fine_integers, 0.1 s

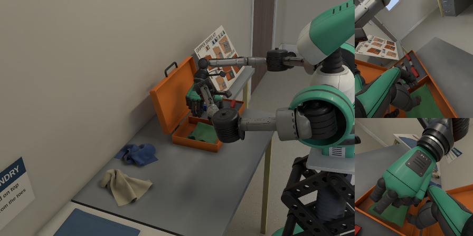R 592 -131 906, 0 1 -100, 0 100 1, 25, tips 15 27 125, 23 66 126, 6 67 125, -10 40 66, -21 39 59. L 507 -130 903, 0 2 -100, 1 100 2, 25, tips 15 -27 124, 23 -67 125, 6 -67 125, -10 -40 66, -21 -39 60. Base. Camera -54 1332 1838, 40 -76 -51, -90 -43 -6
59212,-13069,90621,74,-31374,-145,2472,1494,2690,12460,2341,6647,12575,612,6678,12525,-992,3995,6620,-2109,3901,5949,50723,-12998,90288,-107,-31398,-241,2506,1519,-2687,12434,2349,-6668,12544,608,-6717,12526,-995,-4006,6602,-2113,-3898,5964,0,0,0

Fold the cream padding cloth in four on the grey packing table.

59208,-12976,91130,97,-31389,28,2461,1491,2706,12460,2331,6699,12592,621,6757,12531,-998,3991,6607,-2081,3896,5955,50693,-12934,90813,-92,-31427,-80,2503,1530,-2646,12442,2339,-6705,12559,590,-6725,12503,-1000,-4006,6587,-2085,-3889,5970,-2,1,1
